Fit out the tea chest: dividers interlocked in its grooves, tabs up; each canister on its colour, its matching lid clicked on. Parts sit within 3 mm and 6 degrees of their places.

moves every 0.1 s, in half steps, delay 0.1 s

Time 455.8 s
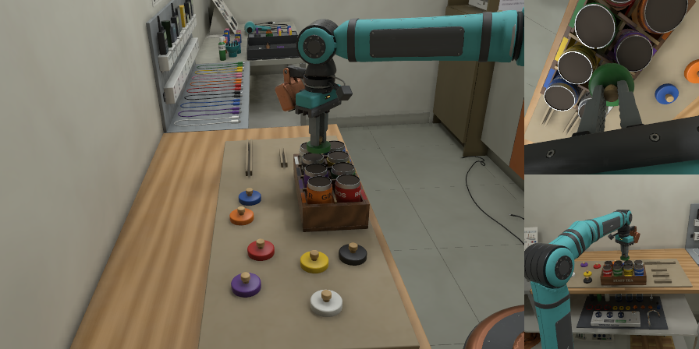C528 R532617496499600501431500428016

R555524456
R535524473
R517518486
R509508495
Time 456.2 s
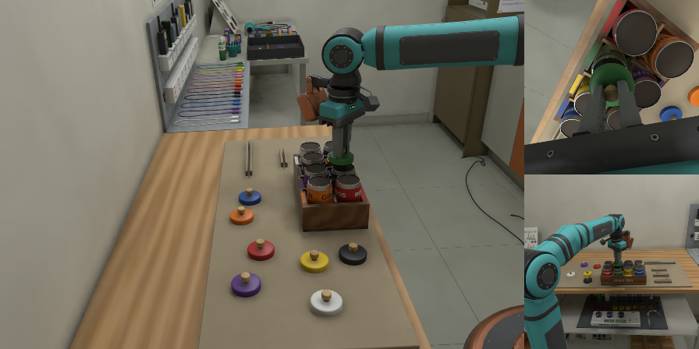C528 R541621489500600500431500428016

hold
hold
R503504500
R503512500500500497500
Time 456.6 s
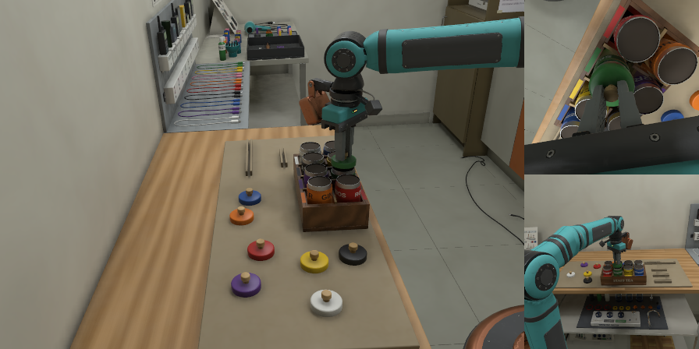C528 R542621489500600500431500427016

R503520500
R501524499
R501526499
R501528499
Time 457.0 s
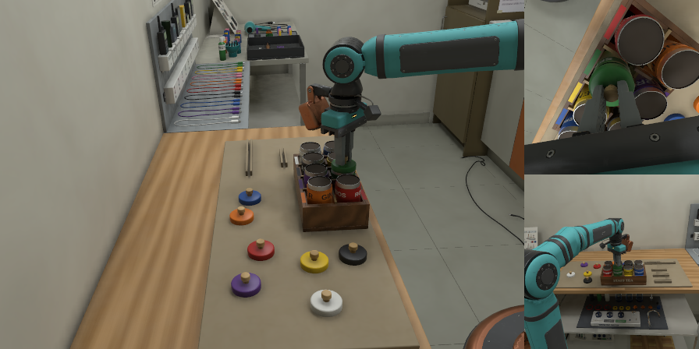C528 R542626489501600500431501427016

R503526500
R503528500
R501522499
R503510500
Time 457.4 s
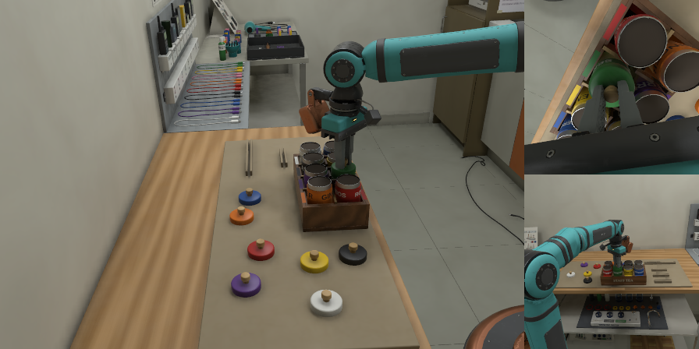C528 R542627489500600500431500428017

R503498500
R503486500
R503478500
R504474499
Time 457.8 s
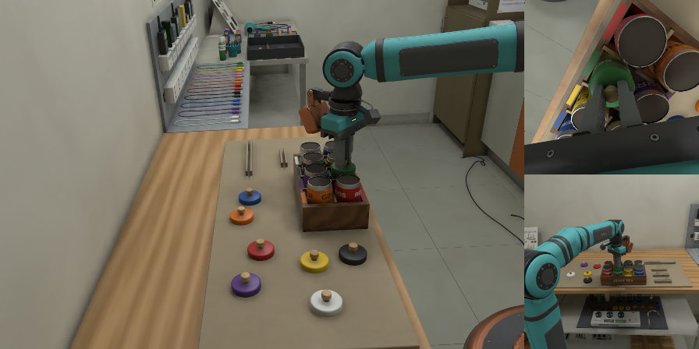C528 R542626489501600500431501427016

R503478497
R501488499
hold
hold
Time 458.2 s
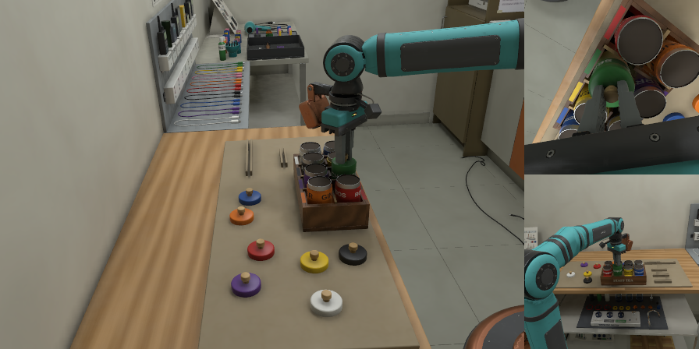C528 R542623489501600500431501427016

hold
R503508500
R503518500
R501522499
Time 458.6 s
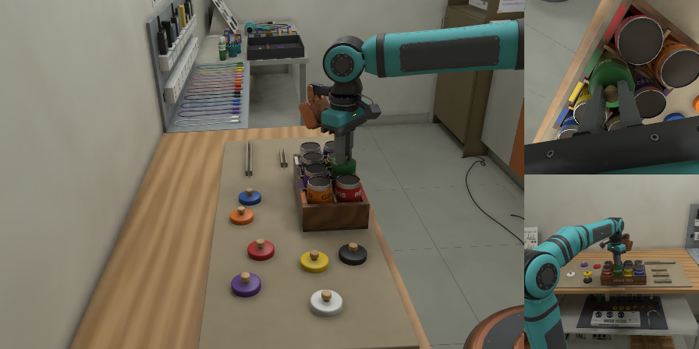C528 R542625489501600500431501427016

R501516499500500500518
hold
hold
hold
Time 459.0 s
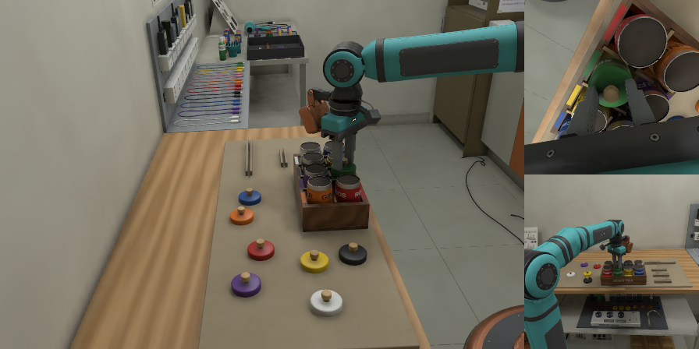C528 R542627489501600500431501428034

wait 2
R503482500
R503460497
R502428487500498500500
R501412469501498501508
R500422436501496501500
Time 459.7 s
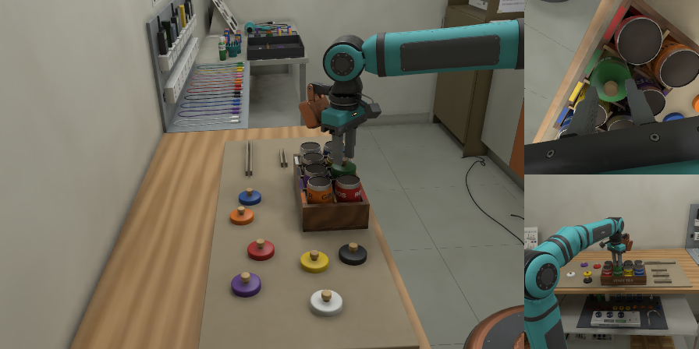C528 R542622488501600500431501427034

R499446402500494500500
R497472380500492500500
R497488370500492500500
R498504368499492501500
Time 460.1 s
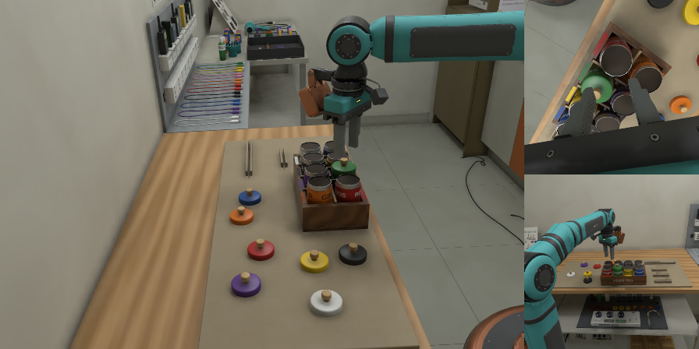C528 R541612475501600501433501425042

R498518369498492501500
R498540378497492500500
R499562386497492500500
R500586408498494501500
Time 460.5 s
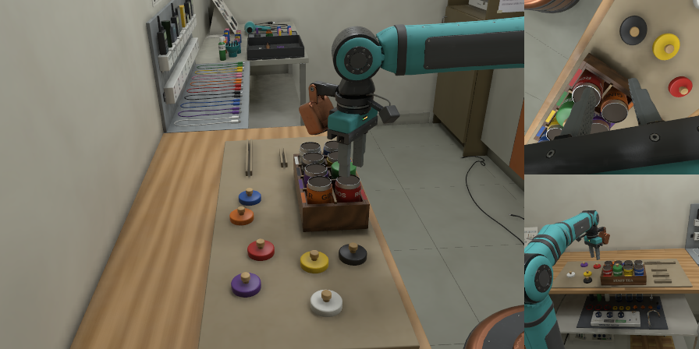C528 R540614454500600501437501422042

R500602426498494501500
R500604452498494501500
R501596472
R502574486
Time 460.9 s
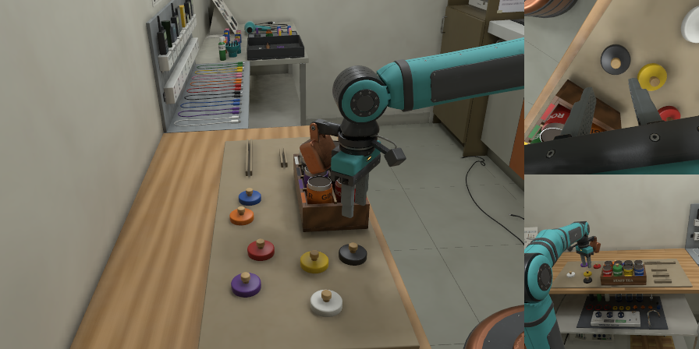C528 R540631440500600501440501420042

R502550493
R503526498
R503512500
hold
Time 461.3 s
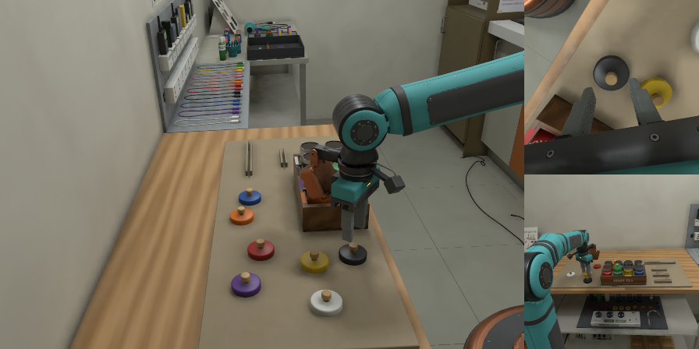C528 R540639439500600500441500419042

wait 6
R501496502
hold
hold
R503498500
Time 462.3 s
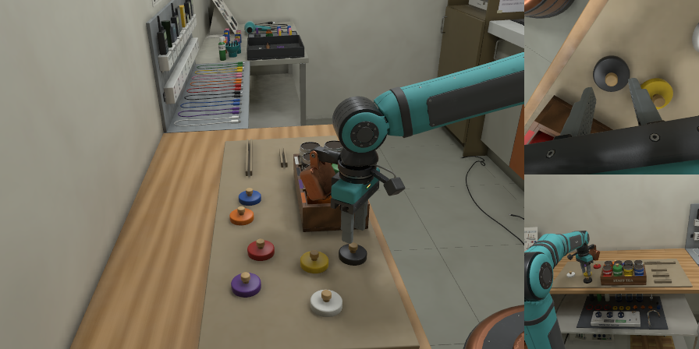C528 R540640439500600500441500419042

hold
R503500500
R503510500
R501524502
R501540502
R503548500
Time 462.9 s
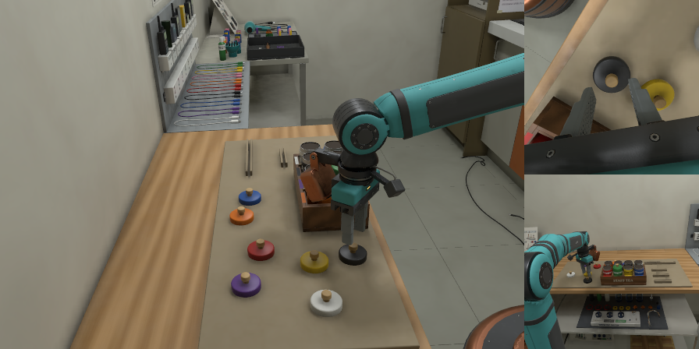C528 R540642439500600500441500419042

R503542500
R503530500
R503516500
hold
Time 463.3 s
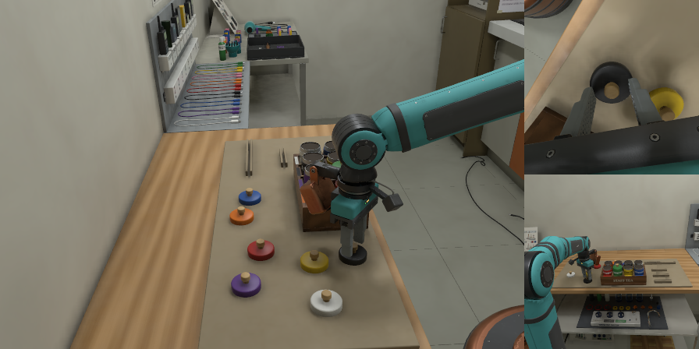C528 R540649439500600500441500419042

hold
R503498500500500500460
R503498500500500500460
R503498500500500500463
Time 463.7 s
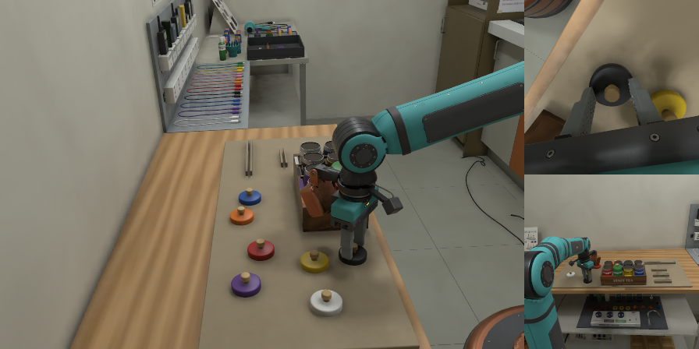C528 R540650439500600500441500419037

hold
hold
hold
R501476502
R501448502
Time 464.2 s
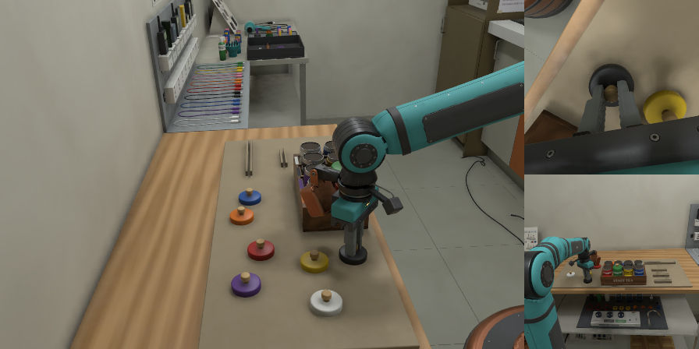C528 R540649439500600500441500419016

R501410504
R499382513
R495370534
R489374560
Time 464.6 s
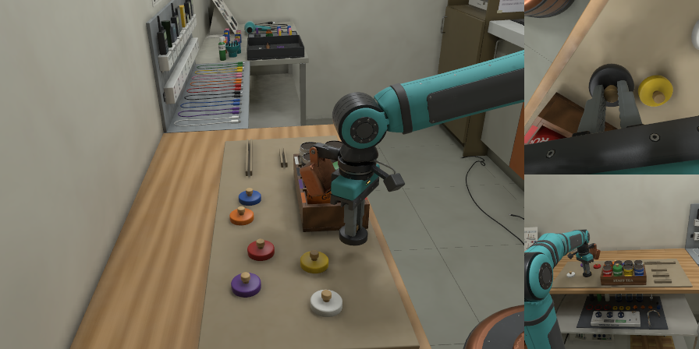C528 R540633441500600500441500419016

R482396590
R477420614
R473448632
R473468642
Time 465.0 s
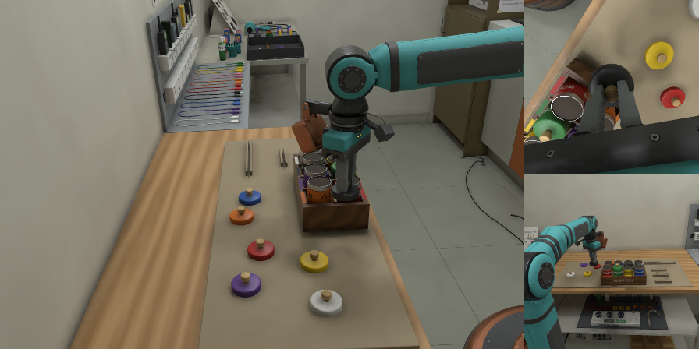C528 R536618457500600499441500419016

R471482646
R470492649
R470498649
R471504646
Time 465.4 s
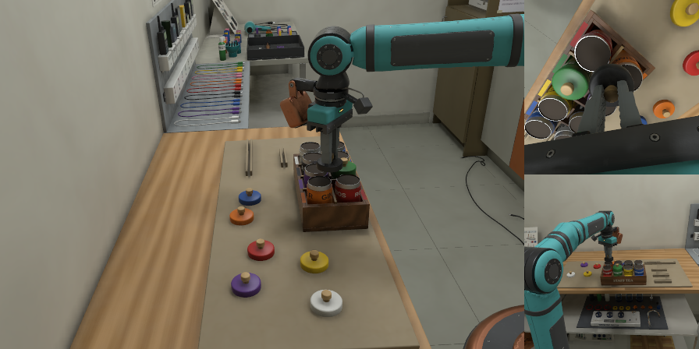C528 R531616481500600499441500419016

R472510635
R475518618
R483524585
R490526554
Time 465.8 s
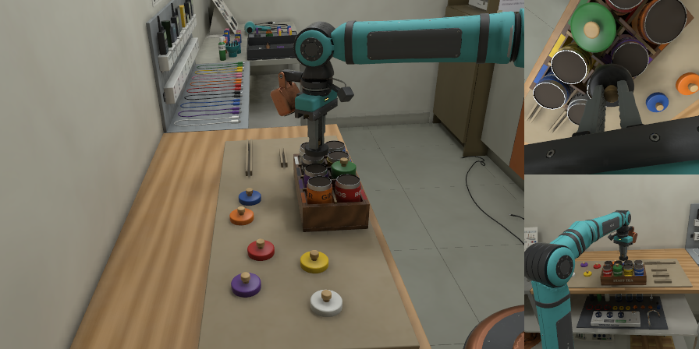C528 R527618499500600499441500419016

R497520527
hold
hold
hold
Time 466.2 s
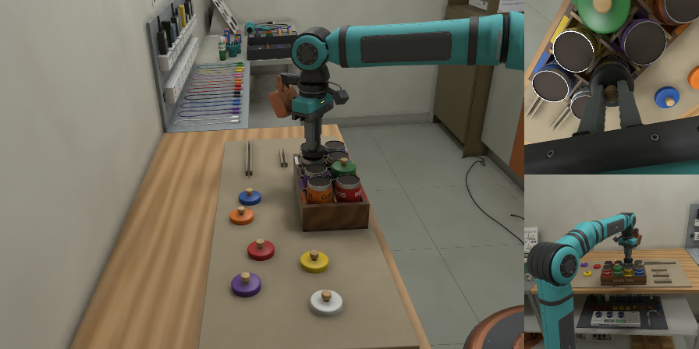C528 R526621504500600500441500419016

hold
R500504500
R500512500
R500520500
R502524499
R502526499
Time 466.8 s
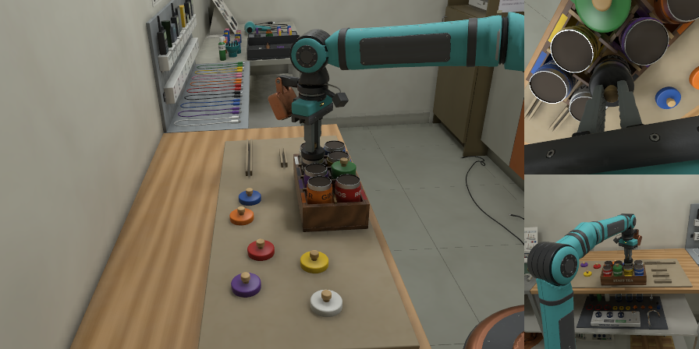C528 R525624505500600500441500419016

R502528499
R502526499
R500528500
R500522500
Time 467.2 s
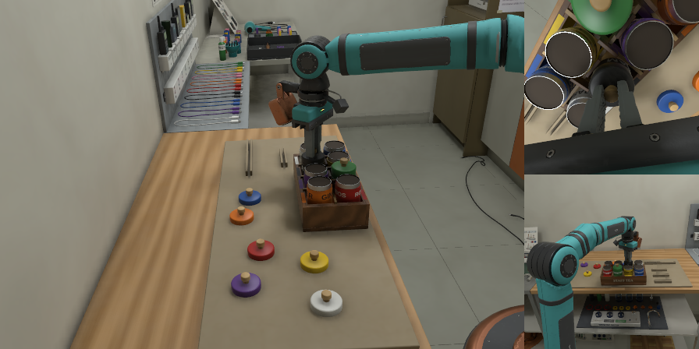C528 R526626504500600500441500419016

R501510502
R501498502
R501486502
R503478500
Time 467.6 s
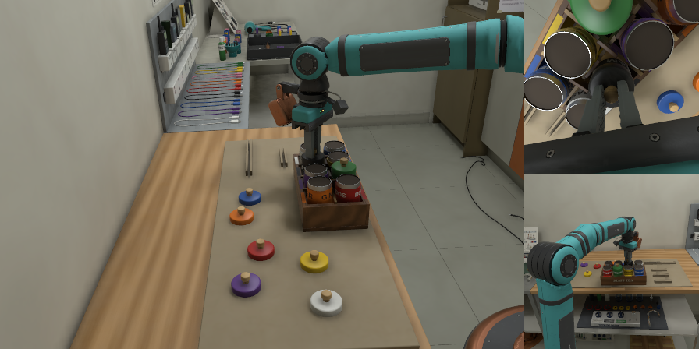C528 R525626504500600500441500419016

R502474499
R503478498
hold
hold
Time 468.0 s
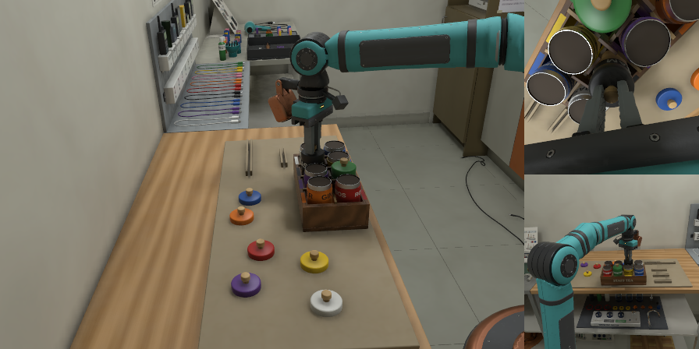C528 R525624505500600500441500419016

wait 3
R502496499
R503496498
hold
hold
R502496499
hold
R502506499
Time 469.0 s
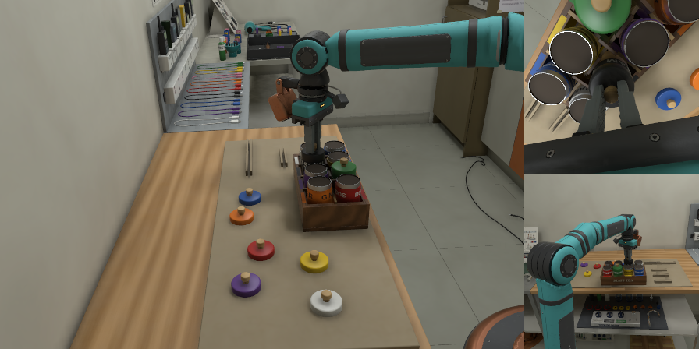C528 R526623504500600500441500419016

R502518499
R502520499
R502516499500500500518
hold
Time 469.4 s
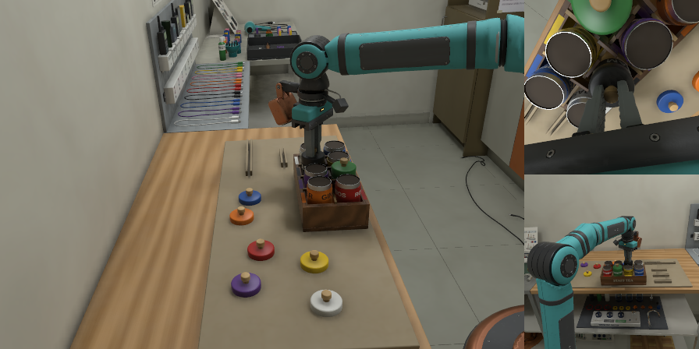C528 R525626504500600500441500419026

hold
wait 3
R502480499
R500456500
R492422499
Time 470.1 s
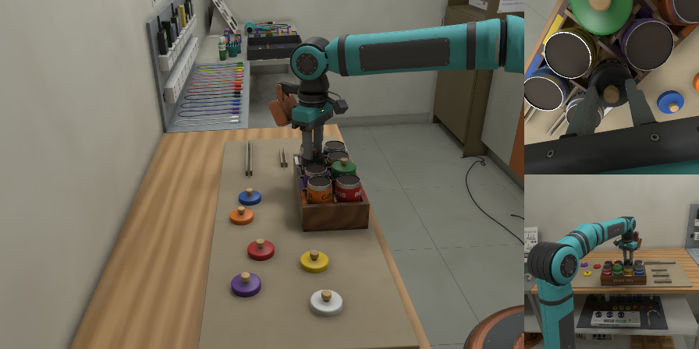C528 R525625504500600500441500419034

R478404497500500500508
R441420491
R406452487
R377484484500500500500
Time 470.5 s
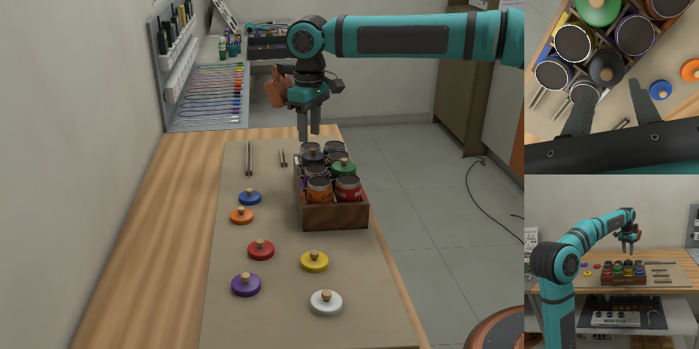C528 R522613504500600500441500419042

R368506483
R371530483
R381554483
R403584487
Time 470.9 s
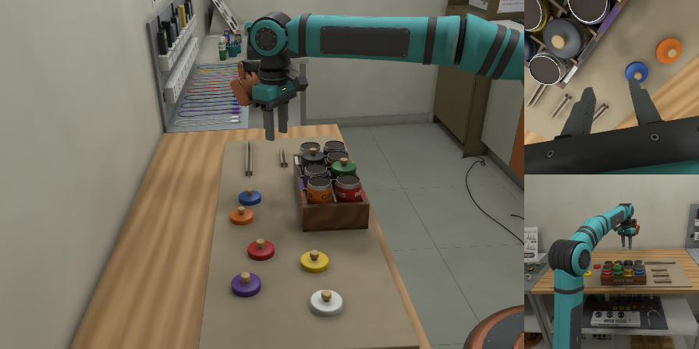C528 R501613502500600500441500419042

R427604489
R454610492
R473600497
R487578499
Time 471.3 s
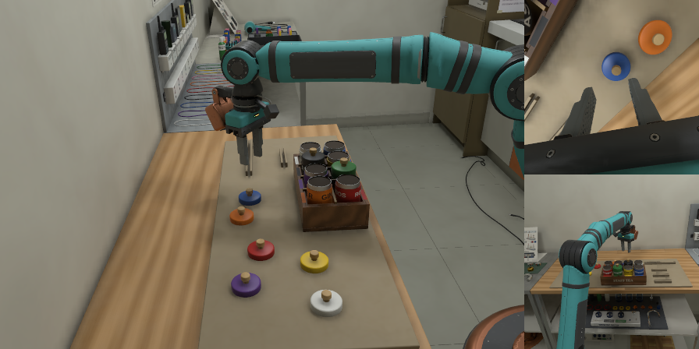C528 R487630500500600500441500419042

R496554501
R502530499
R502512499
hold
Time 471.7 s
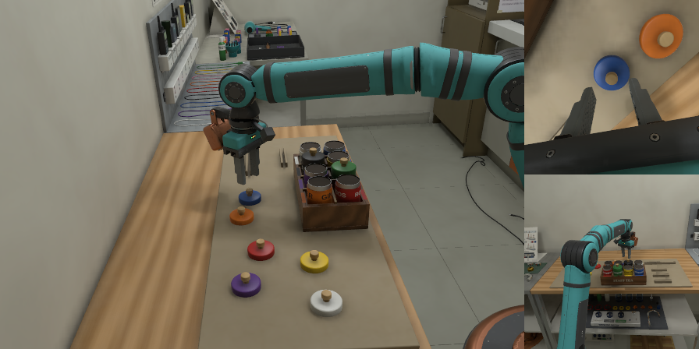C528 R486639500500600500441500419042

hold
hold
R502510499
R502524499
R502540499
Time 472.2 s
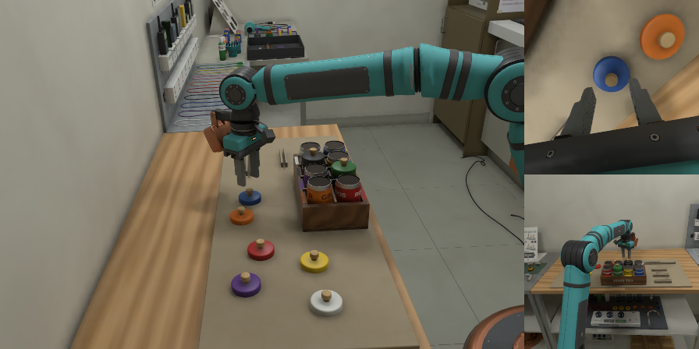C528 R486640500500600500441500419042

R500548500
R503542500
R503532500
R503516500
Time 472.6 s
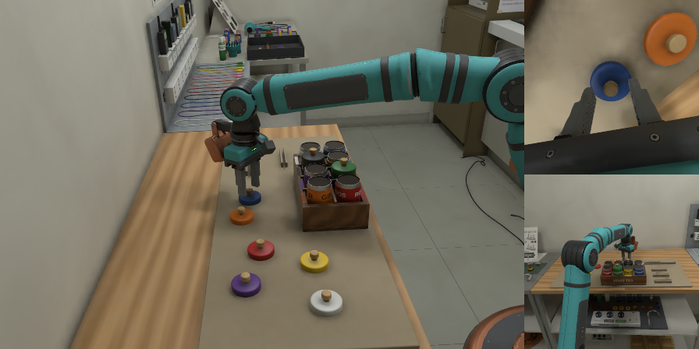C528 R485648500500600500441500419042

hold
hold
R502498499500500500460
R502498499500500500460
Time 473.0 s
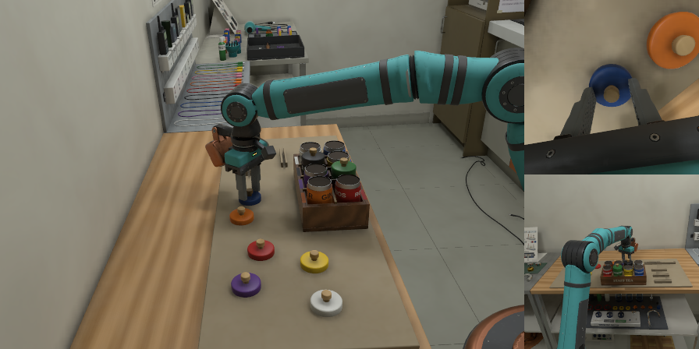C528 R486650500500600500441500419042

R502498499500500500470
hold
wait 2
R502476499
R503452500
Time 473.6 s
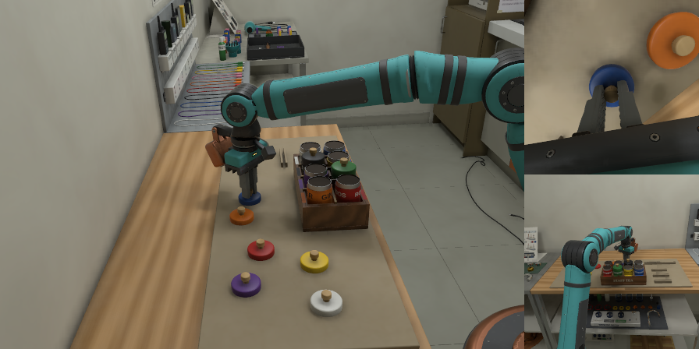C528 R486650500500600500441500419016

R510416503
R520390507
R537376513
R554376520
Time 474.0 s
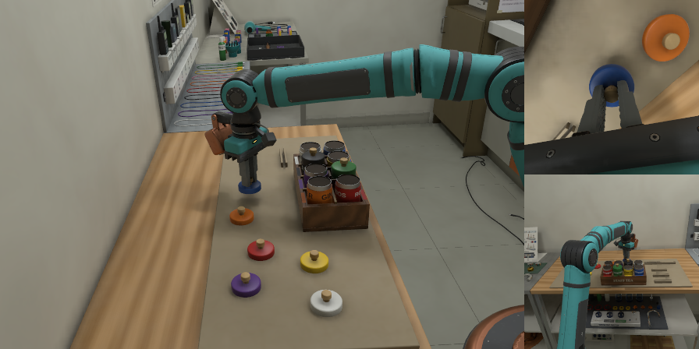C528 R487639500500600500441500419016

R577390528
R595406535
R611426540
R621444543
